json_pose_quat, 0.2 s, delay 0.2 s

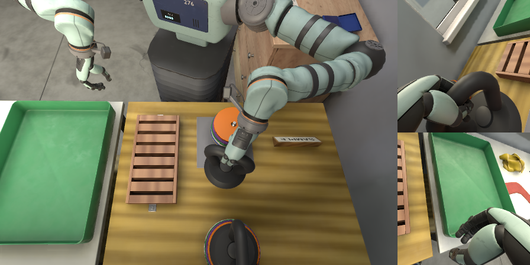R 421 -132 182, -34 23 -91, 74 -53 -41, 17, tips 13 24 104, 20 54 105, 5 54 105. L 522 299 195, -1 0 -100, -100 7 1, 0, tips 15 -44 100, 20 -46 103, 5 -34 101. Base. Camera 714 276 715, -40 -13 -91, -35 94 2
{"right": {"position": [0.421, -0.132, 0.182], "rotation": [0.184, -0.868, -0.450, 0.100], "gripper": 0.017, "thumb": [0.013, 0.024, 0.104], "index": [0.020, 0.054, 0.105], "middle": [0.005, 0.054, 0.105]}, "left": {"position": [0.522, 0.299, 0.195], "rotation": [0.004, 0.682, -0.732, 0.000], "gripper": 0.000, "thumb": [0.015, -0.044, 0.100], "index": [0.020, -0.046, 0.103], "middle": [0.005, -0.034, 0.101]}, "base": [0.000, 0.000, 0.000]}

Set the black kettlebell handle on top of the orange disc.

{"right": {"position": [0.416, -0.135, 0.184], "rotation": [0.184, -0.868, -0.450, 0.097]}, "left": {"position": [0.516, 0.295, 0.204], "rotation": [0.000, 0.681, -0.732, 0.001], "thumb": [0.019, -0.069, 0.081], "index": [0.016, -0.026, 0.091], "middle": [0.004, -0.031, 0.100]}, "base": [-0.066, -0.072, 0.132]}
